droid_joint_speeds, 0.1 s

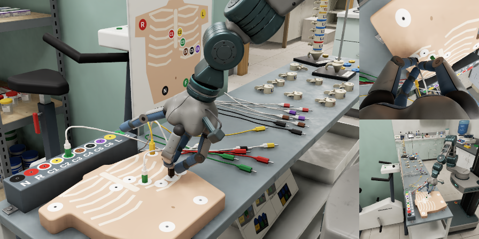R joints 63 -107 23 116 9 21 22, 486 123 80, 35 13 -93, 89 27 37, 121, tips 0 -22 161, 10 0 154, 0 118 143, -10 0 154. Torso joints 552. Base. Camera 35 651 459, 58 -72 -39, -78 -63 0

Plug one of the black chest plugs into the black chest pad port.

[-0.14, 0.15, 0.17, -0.15, 0.00, 0.19, 0.03, 0.24, 0.000, 0.000, 0.000, 0.000, 0.000, 0.000, 0.000, 0.000, 0.000, 0.000, 0.000, 0.000, 0.000, 0.000, 0.000, 0.00]
